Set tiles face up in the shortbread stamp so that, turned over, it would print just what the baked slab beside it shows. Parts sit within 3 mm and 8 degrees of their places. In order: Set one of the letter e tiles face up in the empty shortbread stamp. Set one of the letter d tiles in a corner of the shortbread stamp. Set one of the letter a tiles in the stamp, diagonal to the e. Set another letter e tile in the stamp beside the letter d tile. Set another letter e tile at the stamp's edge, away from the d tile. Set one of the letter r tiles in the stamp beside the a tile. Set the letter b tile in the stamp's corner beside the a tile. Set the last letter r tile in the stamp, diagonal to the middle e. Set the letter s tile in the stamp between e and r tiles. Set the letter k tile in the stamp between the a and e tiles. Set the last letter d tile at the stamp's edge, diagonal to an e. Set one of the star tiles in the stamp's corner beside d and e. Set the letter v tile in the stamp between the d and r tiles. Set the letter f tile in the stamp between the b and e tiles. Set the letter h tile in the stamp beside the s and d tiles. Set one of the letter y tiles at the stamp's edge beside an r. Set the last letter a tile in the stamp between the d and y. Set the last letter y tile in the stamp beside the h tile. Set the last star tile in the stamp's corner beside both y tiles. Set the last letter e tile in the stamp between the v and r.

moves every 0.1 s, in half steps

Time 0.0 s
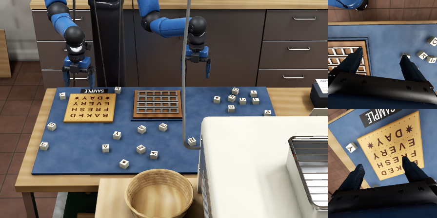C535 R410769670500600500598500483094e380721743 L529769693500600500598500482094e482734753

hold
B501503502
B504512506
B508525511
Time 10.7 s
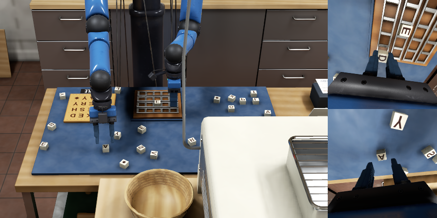C535 R442782597504595470599500512044e430712693 L506780656500600500498500600023e523734733

hold
R500500500500500500500 L500500500
R499508502 L500508500
R498522503500502500500 L499522502
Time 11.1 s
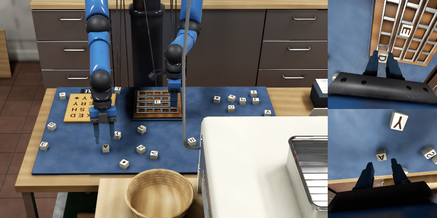C535 R442783597504595469599500512044e430712693 L506780656500600500497500600023e523734733

R499530504 L499528502
R502524501 L500524503
R500518500 L502518501
R499514502 L500514500
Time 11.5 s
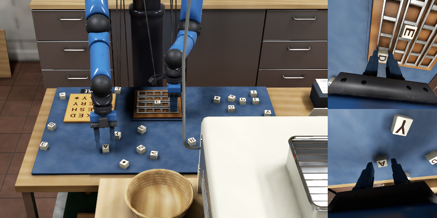C535 R442788597503595469599500511044e430711692 L506785656500600500497500600023e523734733

R500508500500500500460 L499510502500500500510
R500504500500500500460 L499502502500500500509
R500500500500500500460
hold
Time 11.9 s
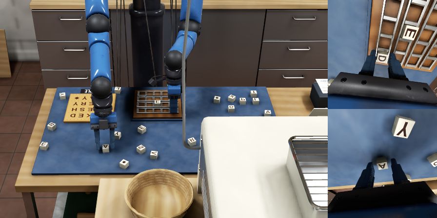C535 R442790597503595469599500511036e430711691 L506787656500600500497500600033e523735734

R500498500500500500464 L500500500
hold
hold
hold
R500490500 L500490500
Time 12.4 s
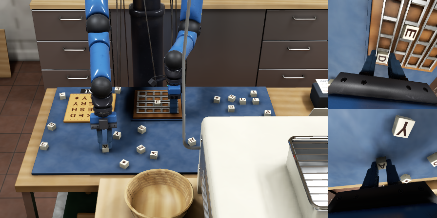C535 R442790597503595469599500511023e430710691 L506787656500600500497500600032e523735734

R500474500 L500472500
R504460508 L505464496
R512456518 L511468491500502500500
R525460537500502500500 L525478478500502500512
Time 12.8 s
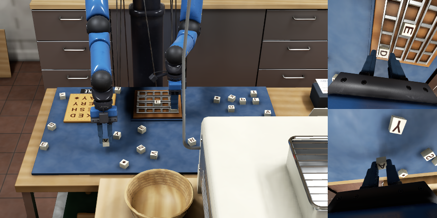C535 R443783598504595469599500511023e430715695 L507781655500600500498500600032e523734732

R542468559 L542488461500504500500
R557478579500504500500 L555496446500504500500
R568488594 L563498437500504500500
R574496603502504501500 L570500434500506500500
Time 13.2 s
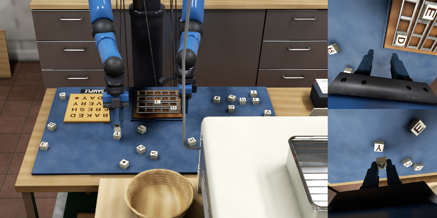C535 R453777612503595469600500509023e433725711 L517779646500600500500500600044e526731723

R573498605502506501500 L571502433500506500500
R573502605501506498500 L570506432500506500500
R573506605501504498500 L571510430498506499500
R571510598500504500500 L567512435498504499500
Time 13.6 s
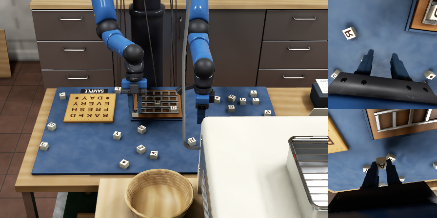C535 R468777635502595469600500505023e435733728 L532780631499600501505499600044e531723708

R563510588500504500500 L559510444498504499500
R548508568 L545508456
R532506545503502500500 L531506470498502499500
R517502524 L513504485
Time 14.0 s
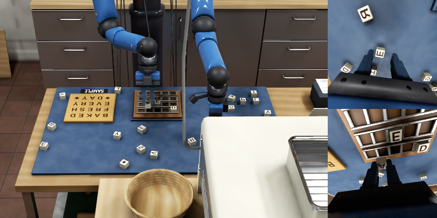C535 R480778652501595469600500503023e435735736 L544783620500600501507499600044e536714698

hold
R500500503 L501498498
hold
hold
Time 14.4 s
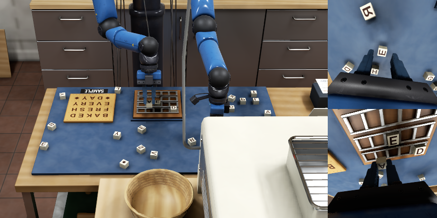C535 R481778654501595470600500502023e435735737 L546783619500600500508500600044e536714697

L499500502
R500502500 L499502502
R500516500 L500516500500502500500
R499528502 L498528499
R500528503 L498528499
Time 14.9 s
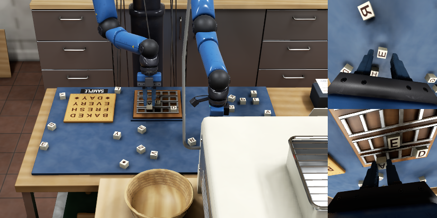C535 R482782655501595470600500502023e435735737 L546786619500600500509500600044e536713696

R500522503 L500522500
R500516500 L500516500
R500512500500500500510 L500512500500500500460
R500506500498500499509 L500506500500500500460
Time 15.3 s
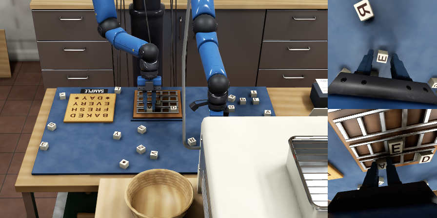C535 R482786655501595470600500502023e435735737 L545790618500600500509500600044e537712695

L500500500500500500460
hold
L500500500500500500460
R500500500
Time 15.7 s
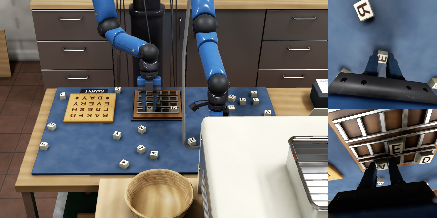C535 R482786655501595469600500502032e435736738 L545791618500600500509500600023e537712695

R500496500 L500496500
R500482500 L500482500
R498466499 L499466502500502500500
R489464495 L494456505500512500500
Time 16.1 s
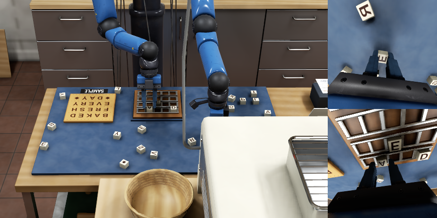C535 R481782654501595469600500502032e435735738 L545787618500600500509500600023e536713696

R473470486502502501512 L486456512500524500500
R448482473 L476466520500544500500
R424492459500504500500 L465476529500566500500
R405498448500506500500 L453486536502584501500
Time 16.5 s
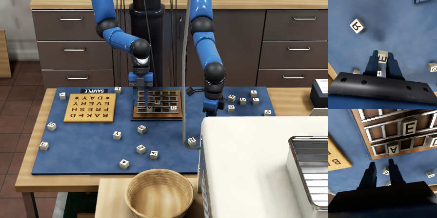C535 R473778650500595470600500501032e433735736 L542780622500600500534500594023e534718702

R392498442500506500500 L447492541502594501500
R387500441499506502500 L446494543500598500500
R389500439499508502500 L447496544500600500500
R389500439499508502500 L447498544500600500500
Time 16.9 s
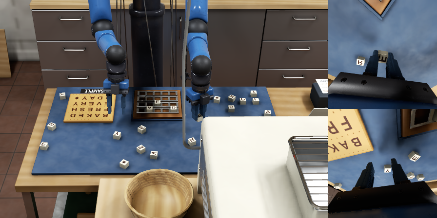C535 R447778635499595470600500495044e428734730 L529778632500600500592500540023e529725711

R389500439500506500500 L446498543502600501500
R389502439500506500500 L446500543502600501500
R389504439499506502500 L446502543500598500500
R389506439499506502500 L447502544500598500500
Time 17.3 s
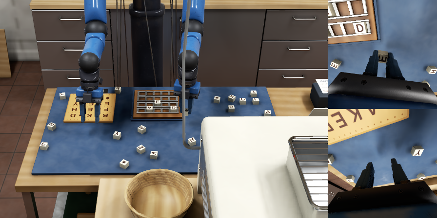C535 R422779621497595470600500491044e422730719 L517778641500600500594500466023e525729720

R389506439499508502500 L447502544500600500500
R390506441499508502500 L446504543500600500500
R392506442500506500500 L449506542502598501500
R401508446500506500500 L454506538502588501500
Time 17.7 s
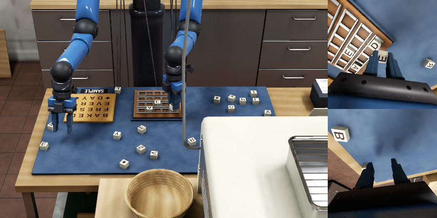C535 R401781609496595470599500486044e413722704 L506778649500600500553500415023e522732727

R416506453 L458504532500576500500
R441504466499504502500 L471504524500554500500
R465502480 L484502516500532500500
R487500491 L493500507499516502500
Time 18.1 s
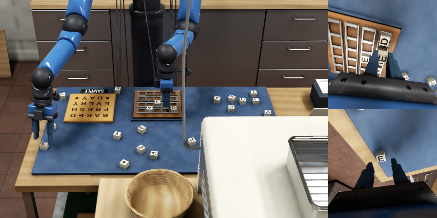C535 R384782600495595470599500483044e406712694 L498780655500600500504500400023e521734731

hold
hold
hold
hold
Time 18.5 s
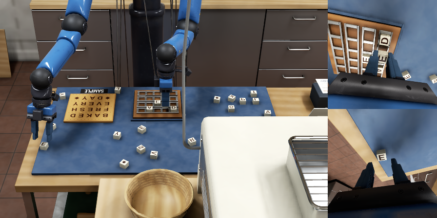C535 R384782600495595470599500483044e406712694 L498780656500600500502500400023e521734731

hold
R500514500500502500500 L502514501
R502528501500504500500 L503530502
R502530501 L503530502
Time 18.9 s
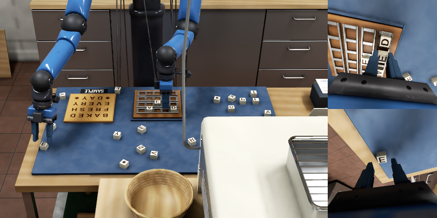C535 R384785600494595470598500482044e406711693 L498783656500600500502500400023e521734732

R500522500 L503522500
R500516500 L501516498500500500500
R500512500498500499460 L499512502501500498510
R500506503500500500460 L499506502500500500509
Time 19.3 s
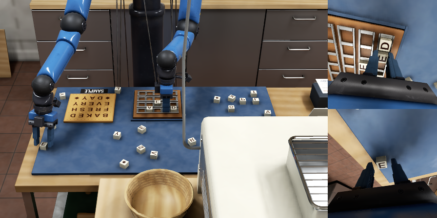C535 R384790599494595470598500481044e405709691 L498787656500600500502500400023e521734732

R499500502500500500460
hold
R500500500500500500467
hold
